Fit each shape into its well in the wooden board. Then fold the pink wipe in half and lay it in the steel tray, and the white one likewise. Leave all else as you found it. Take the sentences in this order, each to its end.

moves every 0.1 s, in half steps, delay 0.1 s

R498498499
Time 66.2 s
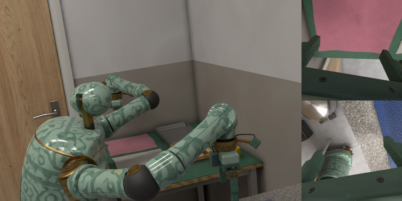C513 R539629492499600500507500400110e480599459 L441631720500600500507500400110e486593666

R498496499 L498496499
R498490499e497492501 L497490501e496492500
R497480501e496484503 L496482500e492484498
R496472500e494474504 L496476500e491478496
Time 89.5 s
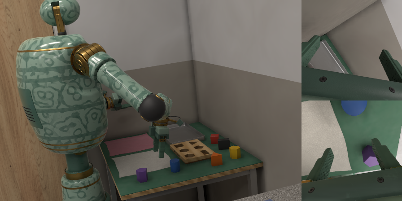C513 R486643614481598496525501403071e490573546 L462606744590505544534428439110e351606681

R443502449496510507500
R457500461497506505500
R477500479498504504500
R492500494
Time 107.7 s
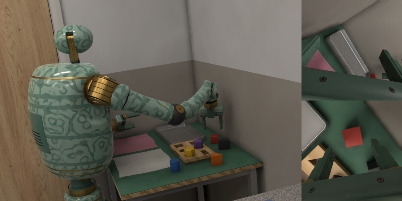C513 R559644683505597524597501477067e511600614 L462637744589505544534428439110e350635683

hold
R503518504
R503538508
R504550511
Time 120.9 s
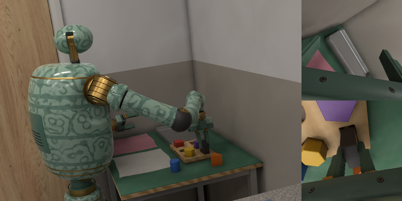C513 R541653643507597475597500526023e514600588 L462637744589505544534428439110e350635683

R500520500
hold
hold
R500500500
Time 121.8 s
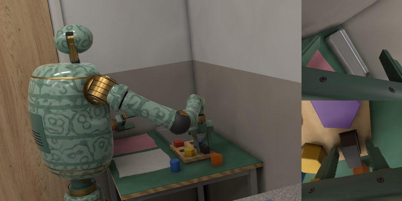C513 R541656643507597475597500526050e513602589 L462637744589505544534428439110e350635683

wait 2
R500494500 L498494499
R500480500e505466498 L498480499e500486500
R500464500e508438497 L498464499e499470502
R500448500e505428498 L498452499e500462500
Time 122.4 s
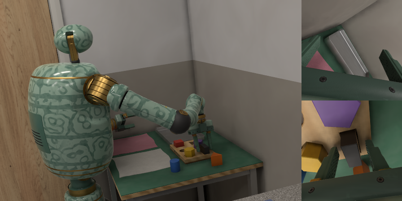C513 R541655643507597475596500526050e514599589 L462636744590505544534428439110e350634683

R498446499e503434499 L498448499e502462496
R500452500e500440500 L500452500e503462499
R500460500e497446501 L500458500e500462500
R499460502e496450503 L500460500e500462500
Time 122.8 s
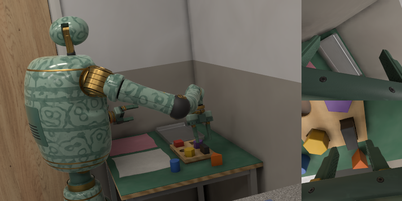C513 R541643643507597475597500526050e514582589 L462624744590505544534428439110e350624682

R500460500e496450503 L500462500e500462500
R498468499e494454504 L500468500e499462502
R498482499e494466504 L500482500e498468504
Re496484503
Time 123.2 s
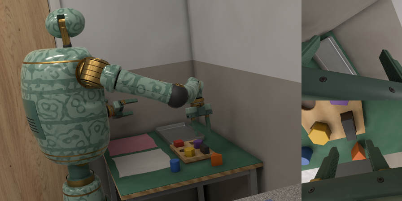C513 R541636643507597475597500526050e513574589 L462617744590504544534428439110e350618683

R500502500
hold
hold
hold
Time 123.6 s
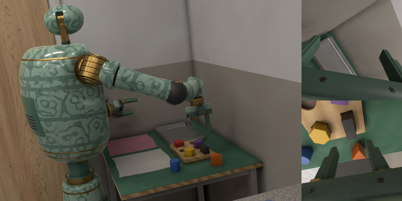C513 R541636643507597475597500526050e513572590 L462617744590505544534428439110e350616683

R503500486504494502520
R506506470506488505500
R511512452512482508500
R513514444514478507500
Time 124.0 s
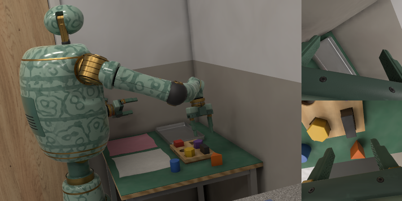C513 R542636640506597477595501530070e513572586 L462616744590505544534428439110e350616683

R515516438516474508500
R515516438517474506500
R514514440517476506500
R514512446515478505500
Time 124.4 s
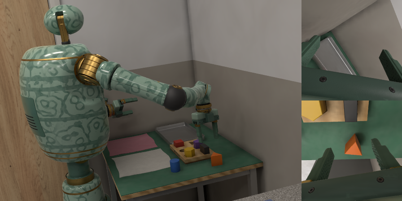C513 R545640628503599490588502547070e510573570 L462616744590505544534428439110e350616683

R510510458512482504500
R507508468508486502500
R505504482
hold
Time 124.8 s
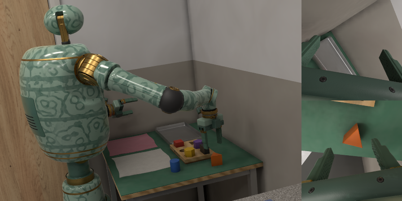C513 R548642618500600499581500559070e507572561 L462616744590505544534428439110e350616683

R500500500500500500500
hold
hold
R497518501
R497538501
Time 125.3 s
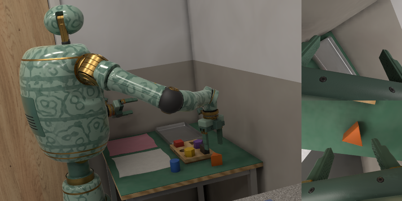C513 R548642617500600500580500560070e506572560 L462616744590505544534428439110e350616683

R497550501
R497552501
R497544501
R499532502
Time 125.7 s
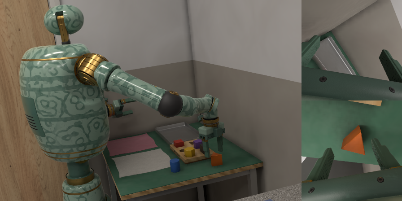C513 R547652617500600500580500560070e505576563 L462616744590505544534428439110e350616683

R500516500
hold
hold
hold
hold
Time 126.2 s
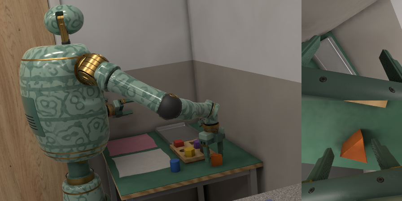C513 R547657618500600500580500560070e505578564 L462616744590505544534428439110e350616683

R500500500500500500460
R500500500500500500460
R498500499500500500460
R498498499500500500490
R500486500500500500490
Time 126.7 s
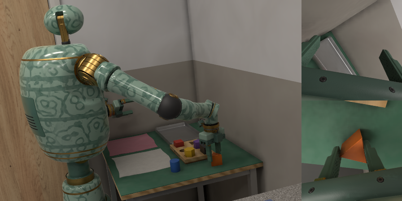C513 R547657618500600500580500560041e505578564 L462616744590505544534428439110e350616683

R500464500500500500490
R499440502
R498420504500498500500
R493422523500492500500
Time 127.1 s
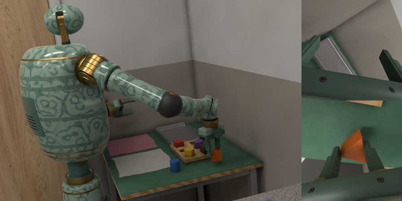C513 R547650618500600500580500560040e506575562 L462616744590505544534428439110e350616683

R485444557499482502500
R477468585499474502500
R475488595500470500500
R476498597500468500500
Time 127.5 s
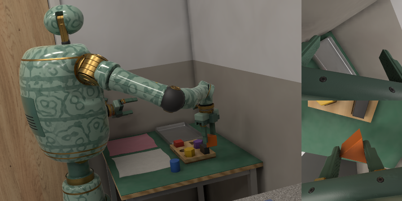C513 R544637628500600500573500569040e509572566 L462616744589505544534428439110e350616683

R474500597500470500500
R473498598501470498500
R473498598501468498500
R473500598502468501500
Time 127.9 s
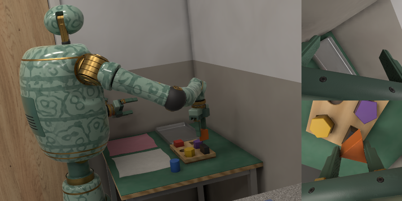C513 R538637652500600499552500585040e511577588 L462616744589505544534428439110e350616683

R476498597500470500500
R476508591501472498500
R478524579501476498500
R484538555503482499500
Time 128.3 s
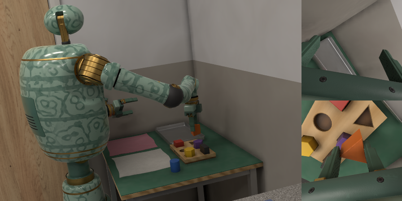C513 R533638670500600499534501594040e509577602 L462616744589505544534428439110e350616683

R494544526
R497536505
R499518497500500500500
hold
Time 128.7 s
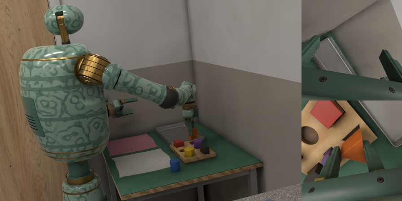C513 R531646678500600500526500596040e505581611 L462616744589505544534428439110e350616683

R500498500
hold
R500502500
R502508501
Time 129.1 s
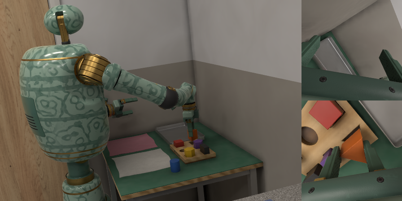C513 R531647678500600500526500597040e505581611 L462616744590505544534428439110e350616683

R502514501
R500516500
R497518501
R498520499
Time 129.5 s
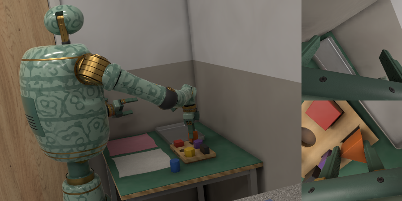C513 R531649678500600500526500597040e504582612 L462616744590505544534428439110e350616683

R500522500
R500522500
R500516500
hold
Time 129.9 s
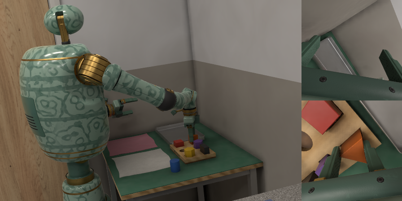C513 R531654678500600500526500597040e503583613 L462616744590505544534428439110e350616683

hold
hold
R500502500500500500527
hold
hold
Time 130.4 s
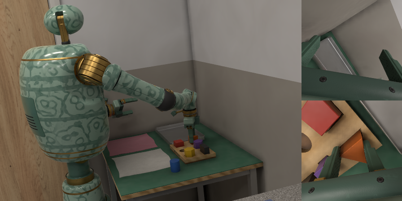C513 R531655678500600500526500597064e502583614 L462616744590505544534428439110e350616683

hold
R498484499
R500460500
R496440489
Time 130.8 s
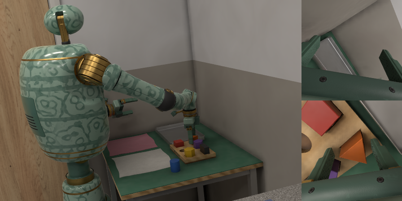C513 R531654678500600500526500597067e503583613 L462616744590505544534428439110e350616683

R487430469500504500500
R475444443500508500500
R467474419500510500500
R458498405499510502500
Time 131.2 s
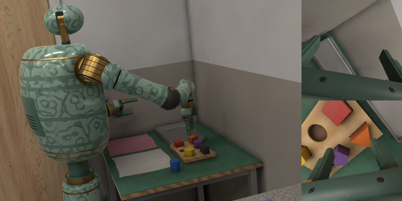C513 R529641672501600500529499596067e508580602 L462616744590505544534428439110e350616683

R456504400499512502500
R456504397499512502500
R455504399499512502500
R456504400499512502500
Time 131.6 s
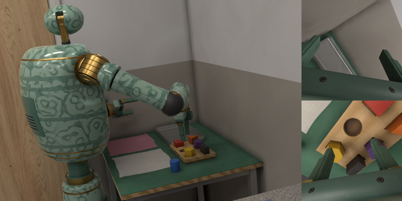C513 R520641651501600501537499593067e508580579 L462616744590505544534428439110e350616683

R456504400499512502500
R456504401499512502500
R458504405499512502500
R464504417499510502500
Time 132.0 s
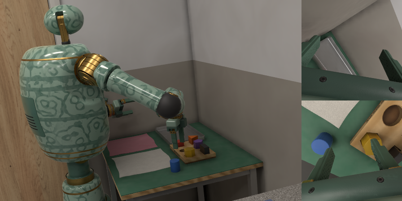C513 R511642629501600501545499589067e504576558 L462616744590505544534428439110e350616683

R472502435499506502500
R482502460499504502500
R491502482
hold
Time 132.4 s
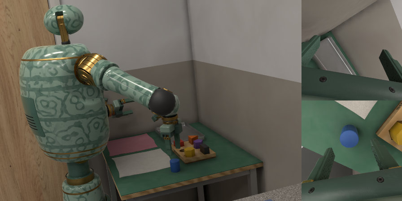C513 R505642615500600501550499587067e499569545 L462616744590505544534428439110e350616683

hold
hold
R500518500498500499503
R500538500
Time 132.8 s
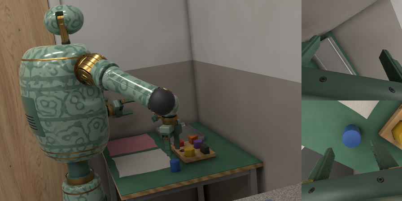C513 R505643615500600500550500587070e499569545 L462616744590505544534428439110e350616683

R498550499
R497550501
R498544499
R500532500
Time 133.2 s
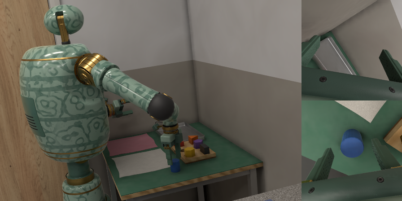C513 R504654615500600500550500587070e498575547 L462616744590505544534428439110e350616683

R500518500
hold
hold
hold
hold
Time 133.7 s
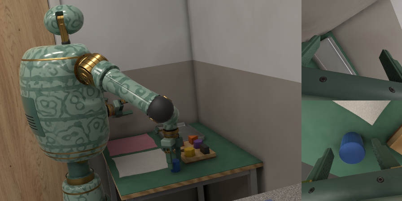C513 R504657615500600500550500587070e497576548 L462616744590505544534428439110e350616683

R500500500500500500460
R500500500500500500460
R500500500500500500460
R500498500500500500490
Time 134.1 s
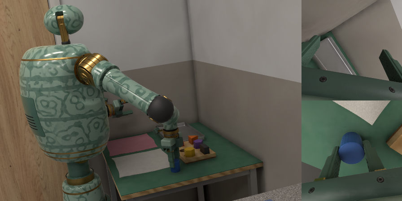C513 R504657615500600500550500587040e497576548 L462616744590505544534428439110e350616683

R500494500500500500490
R500474500500500500490
R499450502
R500426504500502500500
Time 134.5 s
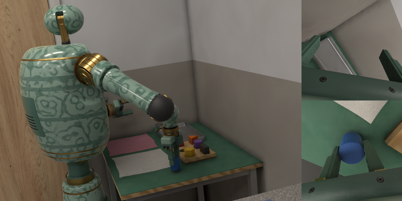C513 R505651615500600500550500587040e498573547 L462616744590505544534428439110e350616683

R504416515502506501500
R515434546500518500500
R528464579499528502500
R534486598499534502500
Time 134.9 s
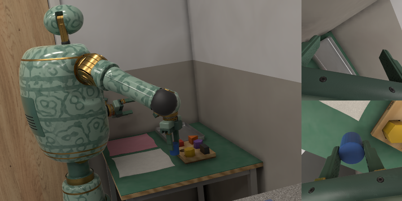C513 R508638624500600500560500580040e503572553 L462616744589505544534428439110e350616683

R534496602500536500500
R534498602501536498500
R533500599503536499500
R531514590503532499500
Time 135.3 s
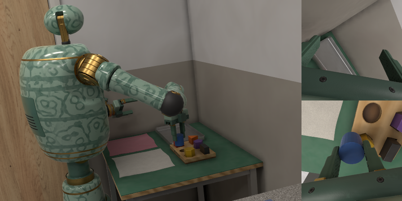C513 R514638644500600499577501564040e507577569 L462616744589505544534428439110e350616683

R526532573501528498500
R514542543501516498500
R505544516501506498500
R502530501
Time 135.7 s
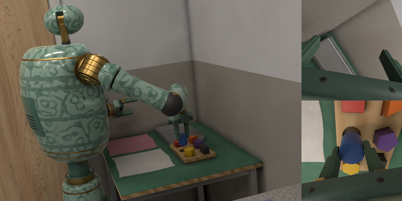C513 R518645657500600499586500550040e508582586 L462616744589505544534428439110e350616683

hold
hold
hold
R498504499
R496512498
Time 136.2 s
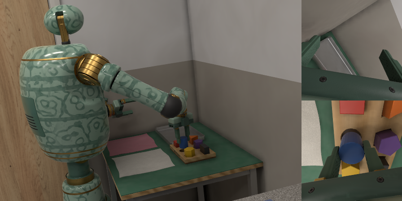C513 R518647657501600500587500550040e507584586 L462616744590505544534428439110e350616683

R496516498
R501516498
R501518498
R500522500
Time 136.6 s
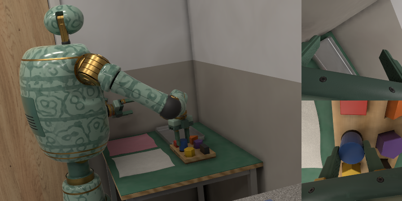C513 R518651657500600500587500550040e505585586 L462616744590505544534428439110e350616683

R500522500
R498518499
R498510499
R500504500
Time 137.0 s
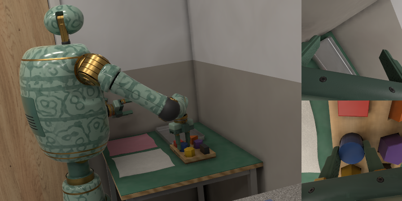C513 R518655656500600500587500550040e504587587 L462616744590505544534428439110e350616683

hold
hold
R500504500502500501513 L500500500500500500460
L500500500500500500460
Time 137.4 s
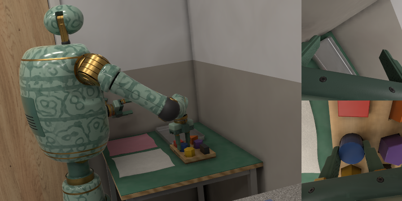C513 R518655657500600499587500550040e504587587 L462616744590505544534428439107e350616683

L500500500500500500460
L500498500500500500476
hold
hold
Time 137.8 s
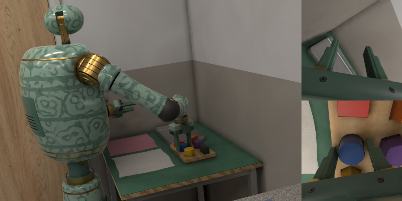C513 R518656657500600500587500550053e504587587 L462616744590505544534428439046e350616683

R500486500 L500504500496500503500
R500462500 L498510499491500509500
R489442508500502500500 L496516498484500514500
R470434520500506500500 L496522498479498519500
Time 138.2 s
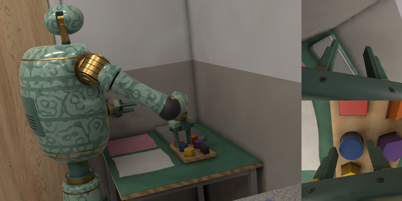C513 R518650657500600500587500550053e505586586 L462618744589511544537427442046e351616682

R447452538500508500500 L496526498476498521500
R428482553499510502500 L495528497474498525500
R418502561499512502500 L495526497474496525500
R414506564500514500500 L495526497474494525500e532508498
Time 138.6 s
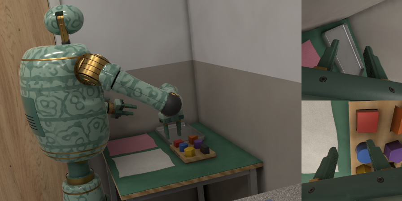C513 R506643666500600500590500544053e507583592 L461624743585533541550425457046e357617677

R415506562500514500500 L493528496474494525500e521508515
R412508563500514500500 L493528496476494526500e521508524
R414508564500514500500 L493526496476494526500e529506519
R414508564500512500500 L491526496476494526500e534506517
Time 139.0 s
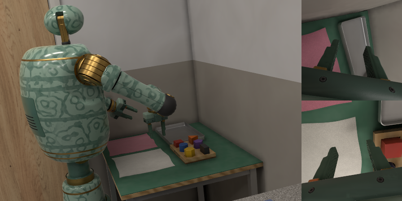C513 R487644679500600500594500534053e502587607 L460630742575555536565429473046e363618678

R415506562500512500500 L491526496476492526500e534506522
R419506558501512503500 L491526496476492526500e538504522
R432506551502510501500 L491524496476492526500e542502519
R446504540502508501500 L492526494478492527500e540502522
